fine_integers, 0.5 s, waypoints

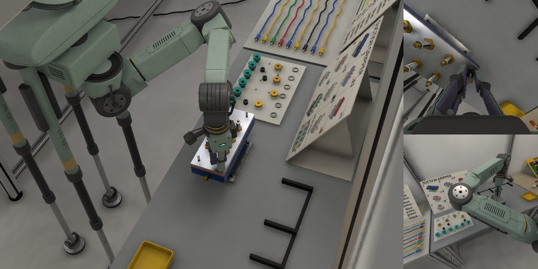R 614 -26 958, 0 0 -100, 73 -69 0, 16. Base. Camera 1073 -720 2029, -39 53 -75, 85 52 -8
61386,-2576,95796,-28805,-12453,-3,1597,0,0,0

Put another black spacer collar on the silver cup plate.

61389,-2607,96713,-28812,-12461,0,2466,-6,14,1
